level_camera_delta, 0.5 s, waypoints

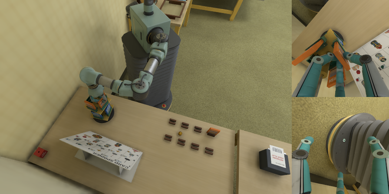R -35 1413 1325, 32 87 -38, -2 -39 -92, 142, tips 0 -82 147, 71 41 147, -71 41 147. L -299 840 510, 4 100 -4, 87 -5 -49, 9, tips 0 16 146, 8 -7 144, -8 -7 144. Base. Camera 1820, -1 85 53, 100 1 0

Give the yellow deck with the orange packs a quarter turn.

R500500500m500500500 L480499480500563500491t500493498i499504499m502503498 B499500500
